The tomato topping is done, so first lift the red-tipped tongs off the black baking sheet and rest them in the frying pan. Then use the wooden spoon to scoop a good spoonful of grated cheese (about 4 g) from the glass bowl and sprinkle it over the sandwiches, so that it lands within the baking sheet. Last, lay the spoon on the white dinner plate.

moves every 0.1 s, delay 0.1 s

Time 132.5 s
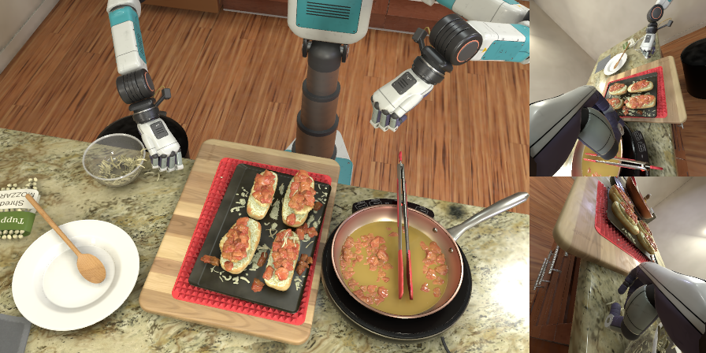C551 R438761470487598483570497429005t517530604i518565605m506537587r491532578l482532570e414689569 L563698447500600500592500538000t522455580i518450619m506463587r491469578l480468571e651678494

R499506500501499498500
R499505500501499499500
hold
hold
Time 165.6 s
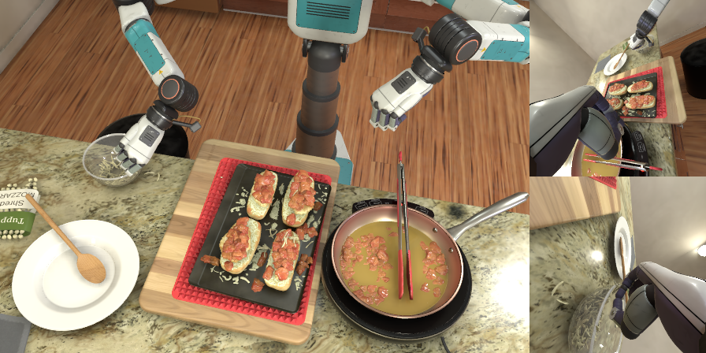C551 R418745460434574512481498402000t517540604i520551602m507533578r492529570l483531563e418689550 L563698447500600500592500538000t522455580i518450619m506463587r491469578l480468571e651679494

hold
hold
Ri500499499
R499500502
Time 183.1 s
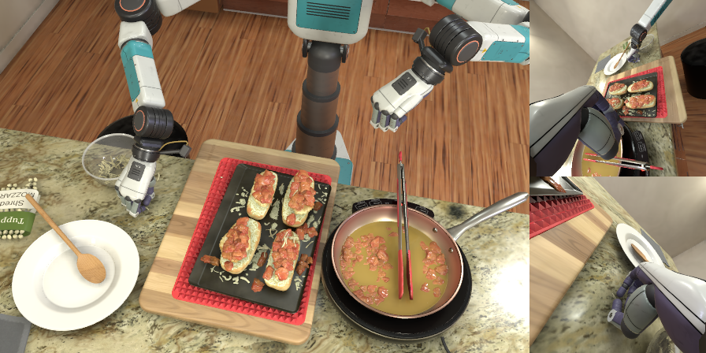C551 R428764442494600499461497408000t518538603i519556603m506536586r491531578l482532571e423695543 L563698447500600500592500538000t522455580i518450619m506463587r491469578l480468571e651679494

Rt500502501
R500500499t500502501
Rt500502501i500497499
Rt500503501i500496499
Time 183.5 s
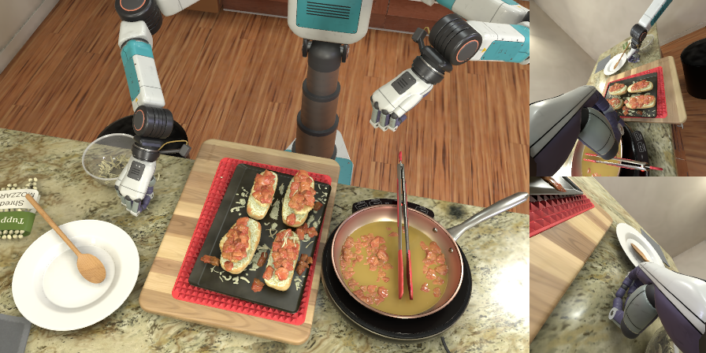C551 R428764442494600499461497408000t517541604i520553603m506536586r491531578l482532571e423695543 L563698447500600500592500539000t522455580i518450619m506463587r491469578l480468571e651679494

R500501500t500503500
hold
hold
R499502501
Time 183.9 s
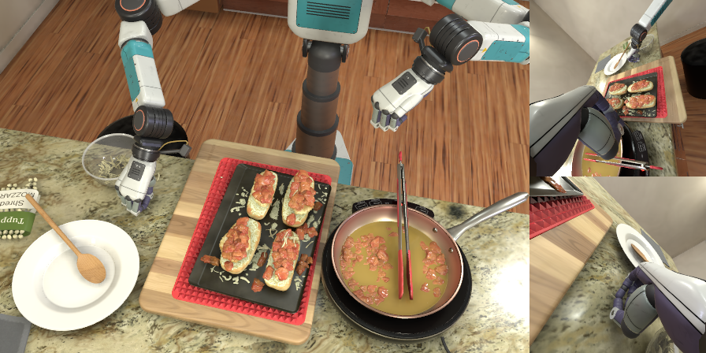C551 R428764442494600499461497408000t516541604i520551602m506536586r491531578l482532571e423695543 L563698447500600500592500539000t522455580i518450619m506463587r491469578l480468571e651679494

Rt501503500
hold
Rt501499499
Rt501502498i501496497m500499497r500499496l501500498
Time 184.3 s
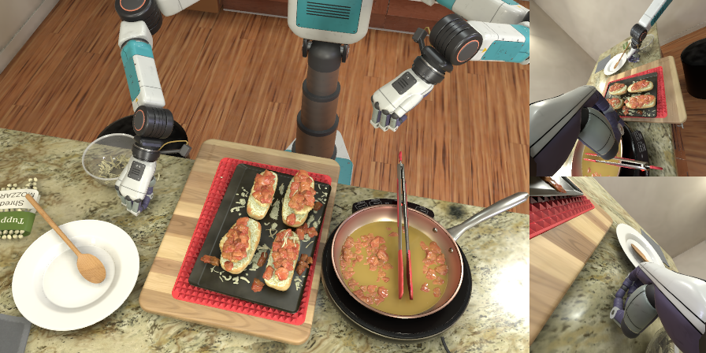C551 R428764442494600499461497408000t517542604i520551603m506536586r491531578l482532571e423695543 L563698447500600500592500539000t522455580i518450619m506463587r491469578l480468571e651679494

Rm500498496l502499496
Rm500498496r500499496
Rm500498496r500499496l502499496
Rm500498496r500499496l501499496
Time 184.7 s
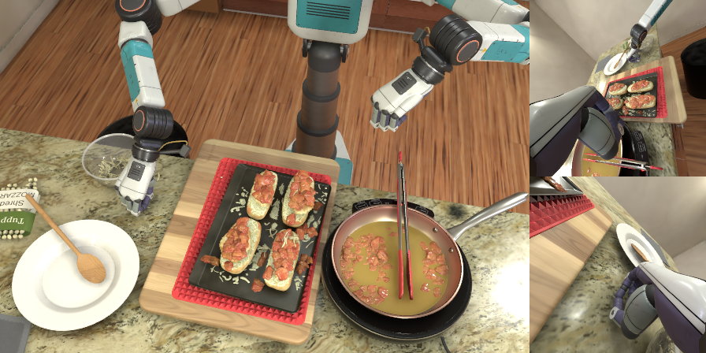C551 R428764442494600499461497408000t517541603i520550601m506534582r492530575l483531567e423695543 L563698447500600500592500539000t522455580i518450619m506463587r491469578l480468571e651679494

R500499501m500499496r500499496l501499496
R501496500m500499496r500499496l501500497
R501494499m500499496r500499496l501500497 L500500500
R500492500m500499496r500499496 L500500500
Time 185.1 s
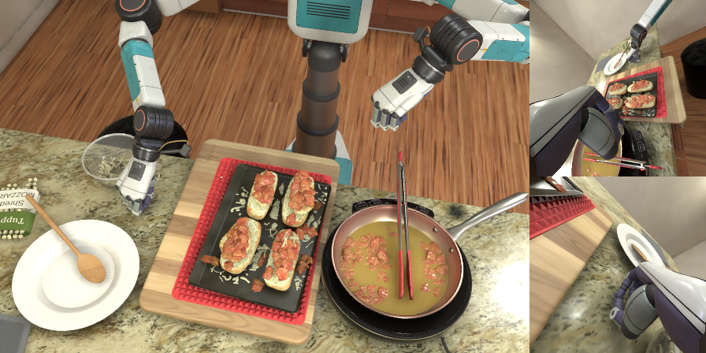C551 R428763442494600499461497408000t517540604i520550601m507533578r492529571l483530562e423694543 L563698447500600500592500539000t522455580i518450619m506463587r491469578l480468571e651679495

R500490501r500500496l500500498
R500490501m500500497l500501499
R501491500m500501498r500500497 L500499500
R501492500r500500497
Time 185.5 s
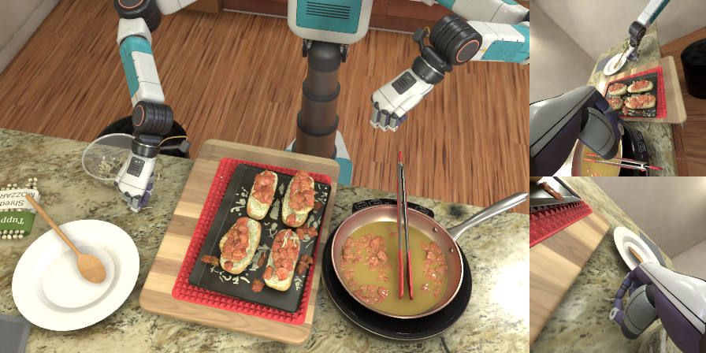C551 R428760442494600499461497408000t517540604i520550601m507532574r492529567l483531559e422693543 L563698447500600500592500538000t522455580i518450619m506463587r491469578l480468571e651679494

R502494500t501502499i500500499
Ri500500499m500500502r500501500l501500503
Ri500501500m500500504r500501501l501500504
R500500500r500501502
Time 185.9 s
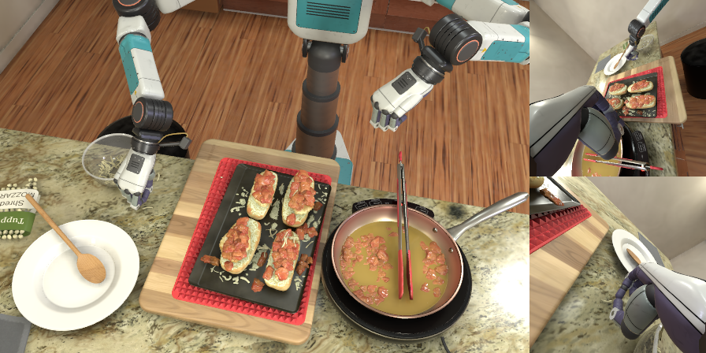C551 R429758442494600499461497408000t517540604i520551601m507533574r492529567l483531559e422692544 L563698447500600500592500538000t522455580i518450619m506463587r491469578l480468571e651679494

R500500500500499500500t501501499m500501503
R501501500500493501500t501499499i500502501m500501504r499500502l500500503
R501501500500486502500t501495500i499508502m500502507r499500505l500501506
R501501500500483503500t500493501i498511503m500503508r499501507l500501505
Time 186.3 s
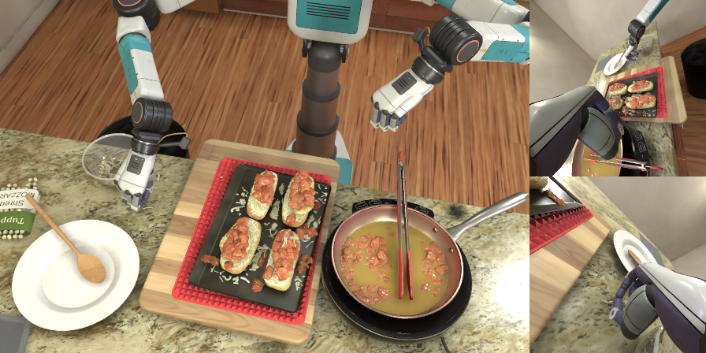C551 R429758441493600499468497405000t517539604i520553602m507534579r492530571l483531562e422692545 L563698447500600500592500538000t522455580i518450619m506463587r491469578l480468571e651679494

R502501500499483503500t500493501m500503507r500502506l500500503
R502502498500483503500t500496500r500501503l500500502
R502502498500483503500i499502501l499501505
R503502499500483502500
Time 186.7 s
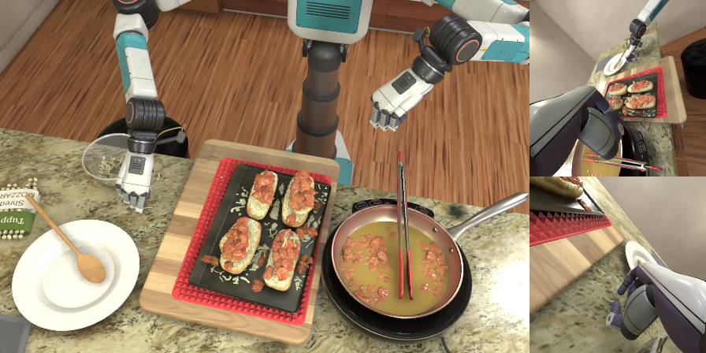C551 R429759441488599496494496400002t517533604i519563604m507537587r491531577l483531567e421692545 L563698447500600500592500539000t522455580i518450619m506463587r491469578l480468571e651679494

R502503501500485502500
R500505500500491502500e500496499
R499507501e501500497
R499506501e501503499
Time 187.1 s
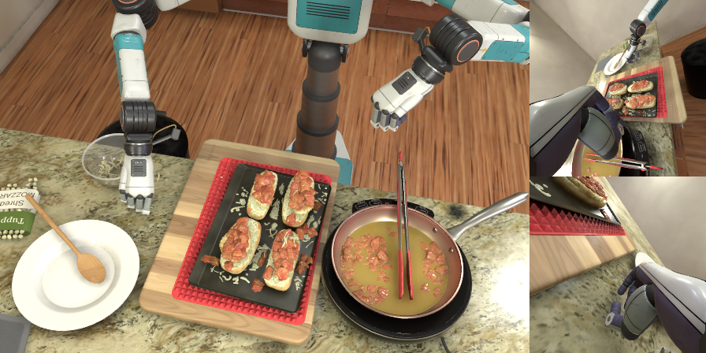C551 R430761440486599494513496401003t518532604i518563605m507537587r491531578l482532571e421691545 L563698447500600500592500539000t522455580i518450619m506463587r491469578l480468571e651679494

R499506502e500501500
R500504501e500501499 Le501497501
R500502500
hold
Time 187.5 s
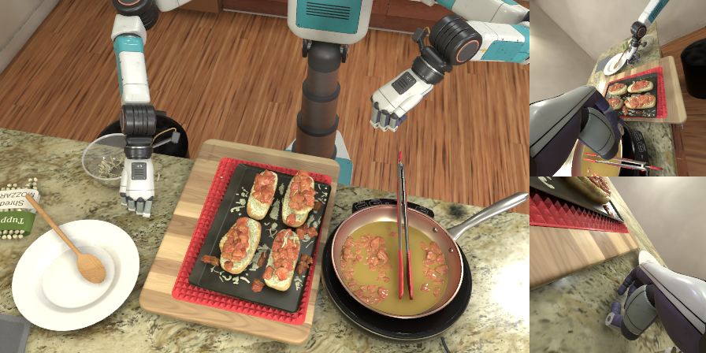C551 R429763441486599494512496401003t518532604i518563605m507537587r491531578l482532571e421692544 L563698447500600500592500539000t522455580i518450619m506463587r491469578l480468571e651678494

hold
hold
Rt500503500i501497499
R501500501t500505500i501495499
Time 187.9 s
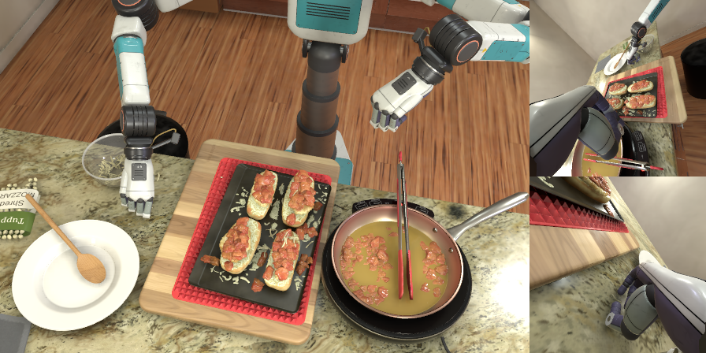C551 R429764441487599494512496401002t518533604i518563605m507537587r491531578l482532571e421692544 L563698447500600500592500539000t522455580i518450619m506463587r491469578l480468571e652678495

hold
Ri500495499
Rt500502500i500496499 L499500500
Ri501496499
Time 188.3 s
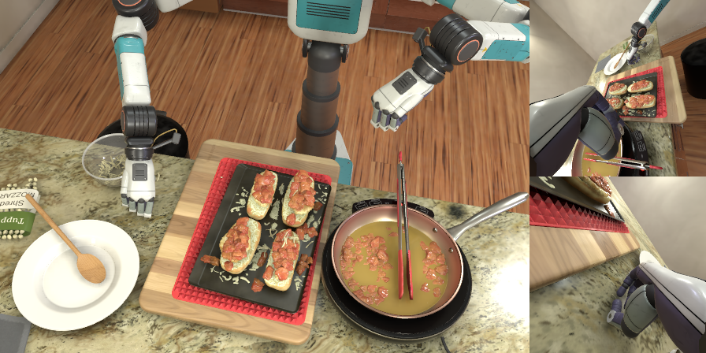C551 R430764441487599494512496401000t518537604i519557603m507537587r491531578l482532571e421692544 L563698447500600500592500539000t522455580i518450619m506463587r491469578l480468571e651678495

Rt500502500i501496499
Rt500503500
Rt500503500
Rt500503500
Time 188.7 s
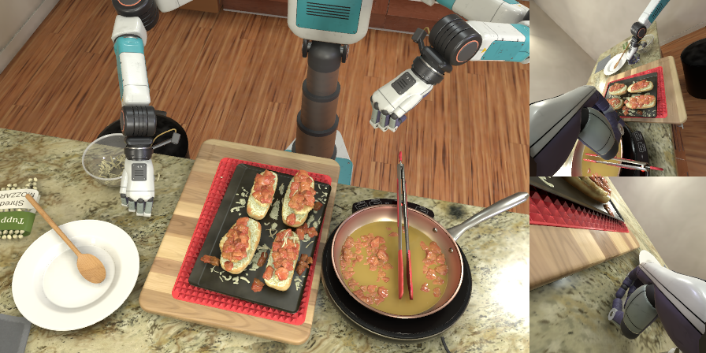C551 R429764441486599494512496401000t518540604i520553603m507537587r491531578l482532571e421692544 L563698447500600500592500538000t522455580i518450619m506463587r491469578l480468571e651678494

Rt500503500
Rt500503500i500498500
Ri500496499
hold
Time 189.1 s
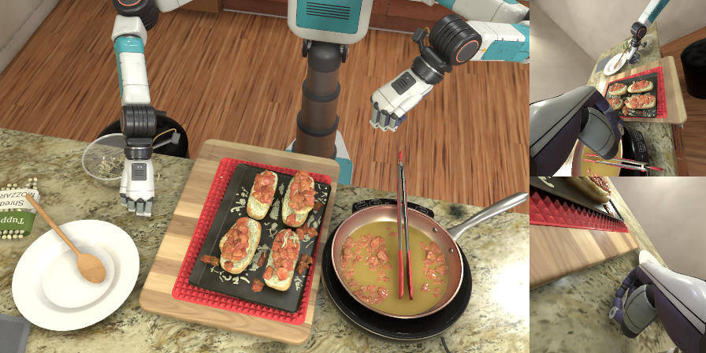C551 R429764441486599494512496401000t517542605i520553603m507537587r491531578l482532571e421692544 L563698447500600500592500538000t522455580i518450619m506463587r491469578l480468571e651678494

Rt500503499
hold
hold
R501499500t501499498i501498498l501500500
